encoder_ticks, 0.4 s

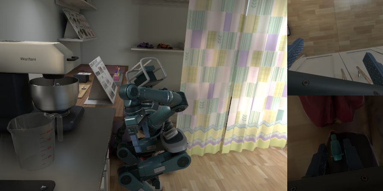R joints 7 53 -65 34 -33 10 -75, 248 -631 144, 32 -20 -93, -4 -98 20, 31. L joints 27 141 -28 81 -64 116 -59, 143 607 902, -29 13 -95, 42 91 0, 110. Torso joints 17. Base. Camera 258 1333 1321, -14 -94 -30, -99 13 5
2133,2649,1305,2434,1675,2156,1192,31,2360,3650,1735,2966,1325,3362,1381,110,17,0,0,2048

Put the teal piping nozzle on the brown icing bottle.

2140,2615,1338,2373,1673,2185,1154,31,2360,3651,1735,2966,1325,3362,1381,110,17,0,0,2048
